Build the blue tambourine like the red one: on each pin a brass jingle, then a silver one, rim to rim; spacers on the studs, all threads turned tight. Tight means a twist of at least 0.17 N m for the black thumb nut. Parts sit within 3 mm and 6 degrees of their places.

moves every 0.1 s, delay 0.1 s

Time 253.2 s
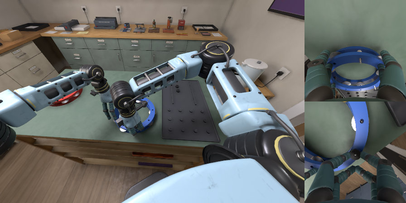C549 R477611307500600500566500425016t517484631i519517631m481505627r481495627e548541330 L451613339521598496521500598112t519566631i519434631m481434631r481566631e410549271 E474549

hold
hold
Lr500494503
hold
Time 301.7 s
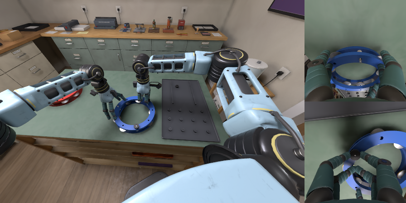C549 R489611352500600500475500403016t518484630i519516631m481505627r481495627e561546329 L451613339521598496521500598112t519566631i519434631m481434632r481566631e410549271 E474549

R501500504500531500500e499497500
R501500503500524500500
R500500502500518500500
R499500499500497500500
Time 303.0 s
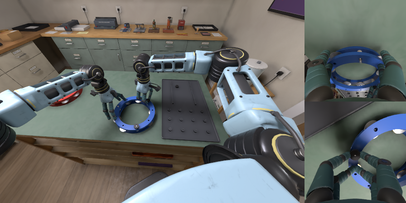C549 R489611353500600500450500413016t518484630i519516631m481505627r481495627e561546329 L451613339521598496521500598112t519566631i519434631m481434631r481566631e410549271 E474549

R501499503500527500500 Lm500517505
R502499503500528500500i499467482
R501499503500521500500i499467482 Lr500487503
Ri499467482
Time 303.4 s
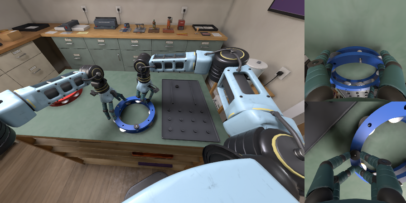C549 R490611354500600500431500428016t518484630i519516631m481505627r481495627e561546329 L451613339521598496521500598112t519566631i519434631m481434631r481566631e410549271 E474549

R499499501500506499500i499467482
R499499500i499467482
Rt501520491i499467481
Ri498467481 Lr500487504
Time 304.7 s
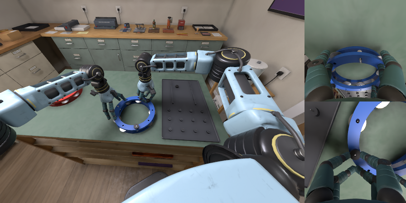C549 R491611355500600500408500460017t518484630i519516631m481505627r481495627e563546329 L451613339521598496521500598112t519566631i519434631m481434631r481566631e410549271 E474549

Ri498467481
Ri498467481
Ri498467481
Ri498467481 Lm500517504
Ri498467481
Ri498467481
R499499500i497467481
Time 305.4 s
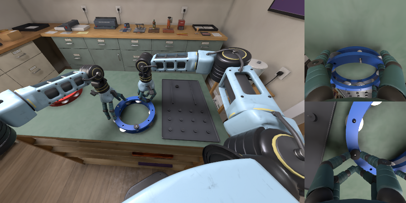C549 R492611355500600501407500464017t518484630i519516631m481505627r481495627e563546329 L451613339521598496521500598112t519566631i519434631m481434631r481566631e410549271 E474549

R499498500i497467481
Ri497467481
Ri497467481
Ri497467481
Ri497467481
Ri497467481
Ri497467481
R499499500500502499500i497467481
R499499500500503499500i497467481 Lm500516505
R500499500500509500500i497467481
R502499500499517500500i497467481
R502498500499518500500i497467481
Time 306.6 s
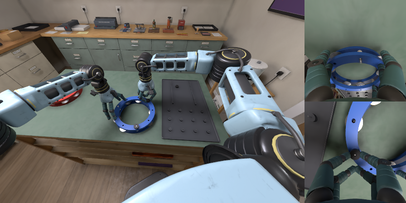C549 R492611355500600501406500466017t518483631i519516631m481505627r481495627e563546329 L451613339521598496521500598112t519566631i519434631m481434631r481566631e410549271 E474549

Ri497467481
R500499500500507500500i496467481
Ri496467481
Ri496467481
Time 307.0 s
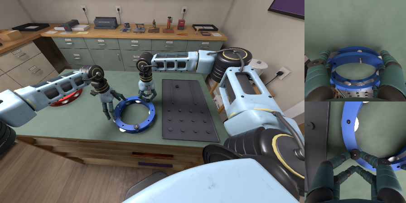C549 R492611355500600500402500480017t518483631i519516631m481505627r481495627e563546329 L451613339521598496521500598112t519566631i519434631m481434631r481566631e410549271 E474549

Ri496467481
Rt501519492i498468482m500482489r500518489
Rt501509497i498484494m500491496r500509496
R499498500t500499500i500501500m500501500r500499500
Rt500498500i500503500m500502500r500498500
Rt500496500i500504500m500504500r500496500 Lm500516506
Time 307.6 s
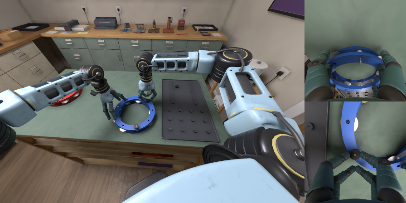C549 R492611355500600500402500481020t518481631i519518631m481507627r481494628e564546329 L451613339521598496521500598112t519566631i519434631m481434631r481566631e410549271 E474549

Rt500494500i500506500m500511502r500489502
Rt501493500m500513503r500487503
Rt501497500m500512503r500488503 Lm500516505
Rt501500500m500508502r500491502
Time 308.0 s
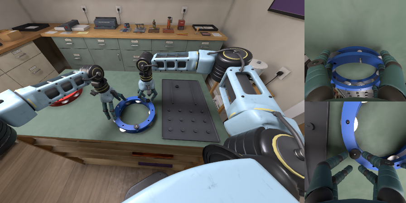C549 R492611355500600500402500481033t518474631i519524632m481518630r481482630e563546329 L451613339521598495521500598112t519566631i519434631m481434632r481566631e410549271 E474549

Rm500505501
Lm500516504
R500497500r500498500 L500509499
R500493500 L500506499
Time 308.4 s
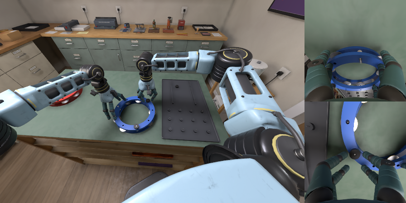C549 R492611355500600500402500481032t519476631i519524632m481523631r481477631e563546329 L451613339521598495521500598112t519566631i519434631m481434632r481566631e410549271 E474549

R500485500m500501500 L500501499m500515504
R499477500 L500495499
R499472499 L500487499
R500472498 L500477499m500512503
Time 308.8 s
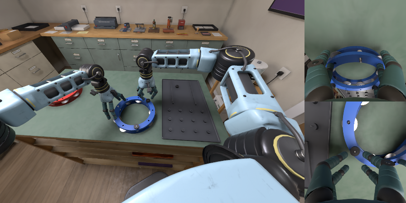C549 R492605355499600500402500481032t519476631i519524632m481523631r481476631e564543328 L451612338520598496521500598112t519566631i519434631m481443634r481559634e410548270 E474549

R504478502500490499500 L503475492501490501500m500503501r500497501
R509487507500474500500 L509479482500476501500m500491497r500508497
R515495513500459500500e505499499 L515487473500462500500m500487496r500511496
R518501516500451500500 L518494468500454500500
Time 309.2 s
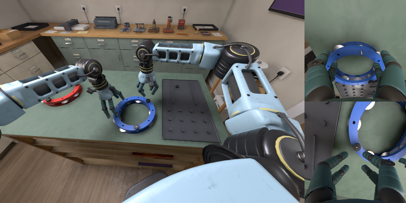C549 R494600356500600500405500468032t519476631i519524632m481524631r481476631e565542327 L452606335519598499507500600112t519566631i519434631m481444634r481558634e408544268 E474549

R520502517500447499500 L521498467500450500500m500493498r500506498
R521503516501446500500 L522499466500449500500
R522502515501445500500 L524500466500449499500
R524503514500445500500 L525500467500449499500
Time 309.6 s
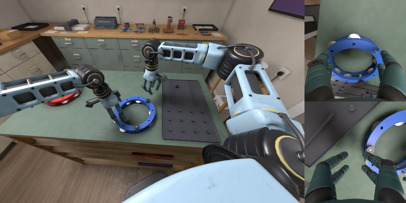C549 R500600362500600500437500422032t519476631i519524632m481524631r481476631e568543327 L459605326516598510456499590112t519566631i519434631m481434631r481566631e402538263 E474549

R525503514500445499500 L526500468500449499500e510473497
R526503513500445499500 L527500469500449500500
R527502513501445500500 L527501470500449500500
R528502513501445500500 L528503471500449499500
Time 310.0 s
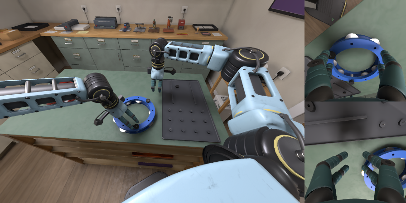C549 R508601366500600500491500400032t519476631i519524632m481524631r481476631e572544326 L467605317509598517416498554112t519566631i519434631m481434631r481566631e404529261 E474549

R529502513501445500500 L524505475500454499500
R530502514501445500500e513501495 L519506481500463499500
R531502514500445500500 L512505488500475499500
R532502515500445500500 L506503493500486500500
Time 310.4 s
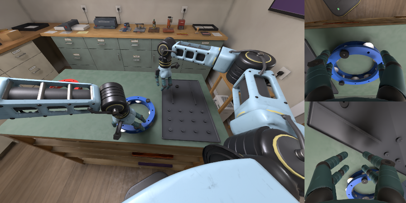C549 R517602371500600500548500412032t519476631i519524632m481524631r481476631e577546324 L473606310500598520400498509112t519566631i519434631m481434631r481566631e411523263 E474549

R533502516500445499500
R534502517501445499500 L500501498
R535502518501445500500
R536502519501445500500
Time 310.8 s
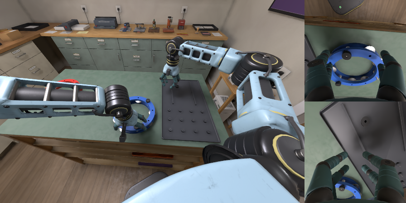C549 R528603376500600500589500454032t519476631i519524632m481524631r481476631e581547322 L475607309498598520400498501112t519566631i519434631m481434631r481566631e414522264 E474549

R536503520500445500500
R536505521500445499500
R534509521500445499500
R532514521501445500500
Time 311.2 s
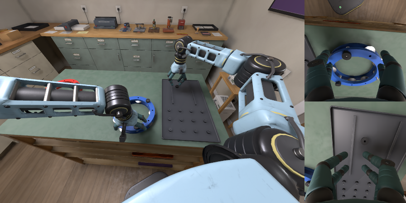C549 R540605384500600499598500519032t519476631i519524632m481524631r481476631e584549321 L474607309499598520400498501112t519566631i519434631m481434631r481566631e414522264 E474549

R525517517501451500500
R518517511501460500500e497503502
R510513506501472500500
hold
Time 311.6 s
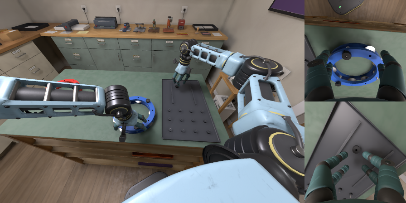C549 R547610388500600500579500561032t519476631i519524632m481524631r481476631e583550321 L474607309499598520400498501112t519566631i519434631m481434631r481566631e414522264 E474549

hold
hold
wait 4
R499499497
L500500499
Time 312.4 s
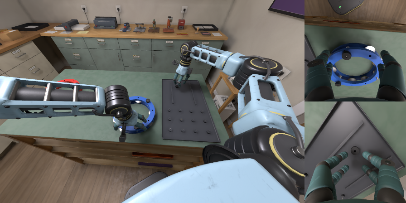C549 R548611389500600500575500566032t519476631i519524632m481524631r481476631e584550321 L474607309499598520400498501112t519566631i519434631m481434631r481566631e414522264 E474549

hold
hold
R500501498500499500500 L500500498
R502509498500493500500 L501505498500500499500
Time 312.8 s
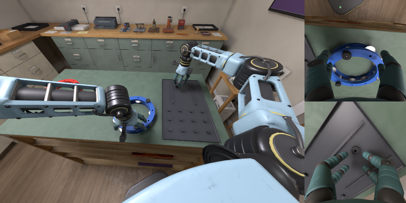C549 R548611389500600500575500566032t519476631i519524632m481524631r481476631e584550321 L475607309499598520400498501112t519566631i519434631m481434631r481566631e414522264 E474549

R503519498500487499500 L501510497
R503525498500487499500 L501515497
R502525498 L500517498500499499500
R501517499 L500516498
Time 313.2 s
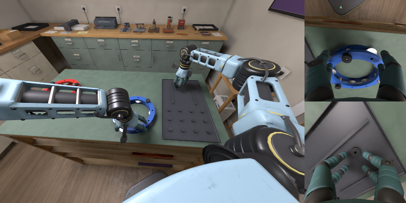C549 R548618388500600500567500574032t519476631i519524632m481524631r481476631e584552321 L475611308499598520400499501112t519566631i519434631m481434631r481566631e414524265 E474549

L500514498
hold
L499507498
hold
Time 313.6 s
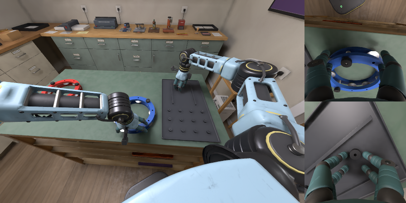C549 R549620389500600500566500575032t519476631i519524632m481524631r481476631e583553321 L475614309500598521400500500112t519566631i519434631m481433631r481567631e414525266 E474549

R499500499 Lm500501500r500498501
hold
hold
Lr500497501
L499507499
L499508499
Lm500502501r500496502
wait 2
Rt500505500i500494499m500496500r500504500 Lr500495502
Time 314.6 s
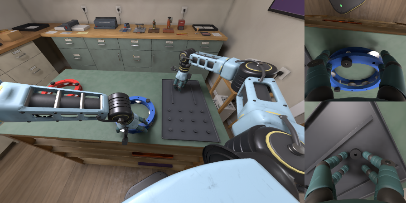C549 R548620389500600500566500575032t519476631i519524632m481524631r481476631e583553322 L475614309500598521400500500112t519566631i519434631m481433630r481568630e414525267 E474549

L498509499m500503502
Rt500505500m500496500r500504500 Lr500494502
Rt500505500i500495500m500496500r500504500
Rm500496500r500504500 L499509499r500494503
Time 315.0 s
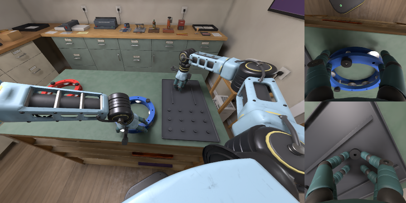C549 R548620389500600500566500575023t519481631i519520631m481520631r481480631e583553322 L475614309500598522400500500112t519566631i519434631m481432631r481567630e414525267 E474549

Rt500502499i500496499m500497499r500503499 Lm500504502
Rt500505498i500491497m500493498r500507498 Lr500494503
Rt500508497i500486495m500490496r500510496 Lm500505502r500493503
R499498500i500487495
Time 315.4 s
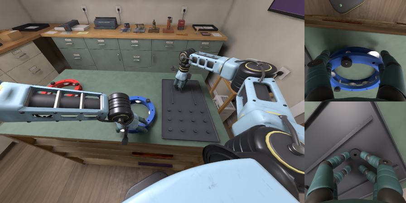C549 R548620389500600500566500575019t519482631i519518631m481513629r481487629e583553322 L475614309500598522400500500112t519566631i519434631m481433631r481568631e414525267 E474549

R500496500t500509497i500486495m500492497r500508497
R499492500m500496499 Lm500505502r500492503
R500488500
R499483500r500501500
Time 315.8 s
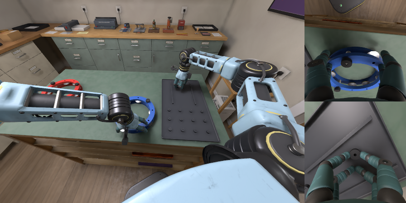C549 R548619389500600500566500575018t519483631i519518631m481507627r481493627e583553322 L475614309500598522400500500112t519566631i519434631m481433631r481568631e414525267 E474549

R499478500 Lm500506502r500491503
R496465498500495500500
R491447496500486500500
R478442489500477500500 Lr500490503
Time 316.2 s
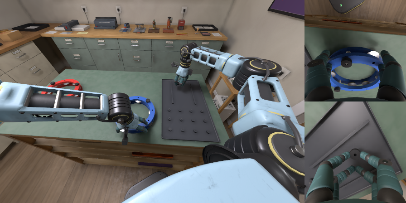C549 R548609389500600501563499578018t519483631i519518631m481507627r481493627e584550321 L475614309500598522400500500112t519566631i519434631m481433631r481568630e414525267 E474549

R458453479499471500500
R441471470499469500500 Lm500507503
R429487464499468500500e481491509
R424496462500468500500 Lm500508503r500489504
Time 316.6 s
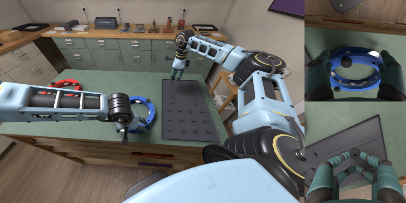C549 R533597382500600500535499594018t519483631i519518631m481507627r481493627e581546323 L475614309500598522400500500112t519566631i519434631m481432630r481567630e414525267 E474549

R422501460500468500500
R421503460499468500500
R420504460499468500500 Lm500509503
R419503460499468500500 Lr500488505
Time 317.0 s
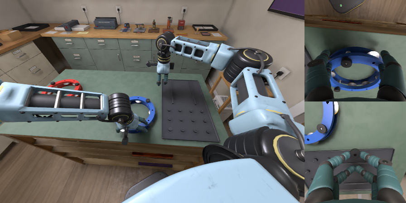C549 R508597370501600501501499600018t519483631i519518631m481507627r481493627e571545327 L475614309500598522400500500112t519566631i519434631m481433630r481567630e415525267 E474549

R419502460499468501500e447496511
R419501459499468501500
R420500459500468501500 Lm500509504r500487505
R419498459500468501500 Lm500510504
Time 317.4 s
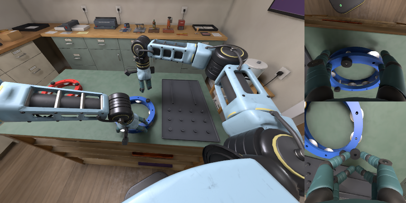C549 R483597358501600500467500595018t519483631i519518631m481507627r481493627e554544330 L475614309500598522400500500112t519566631i519434631m481433630r481568631e415525267 E474549

R419496459500468501500
R427496462500472501500 Lr500487504
R442497470500478501500 Lr500486504
R462498480500485500500 Lm500511504
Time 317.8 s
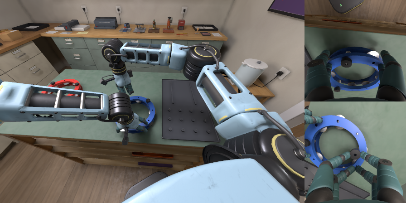C549 R460596346500600500440500580018t519483631i519518631m481507627r481493627e535543329 L475614309499598522400499500112t519566631i519434631m481433631r481567631e415525267 E474549

R480499489
hold
R498500499500499501500 Lm500512504
Lr500486504
